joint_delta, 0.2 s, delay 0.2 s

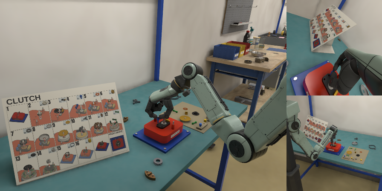R joints 23 17 108 27 -96 -37, 611 -108 100, 3 1 -100, 91 41 3, 0, tips 23 41 129, 25 67 131, 8 54 76, -14 51 68. Torso joints 681. Base. Camera 134 635 587, 56 -73 -39, -79 -61 3

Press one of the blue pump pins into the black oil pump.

R501495498500507496499t501506498i501494497m500499501r500500500
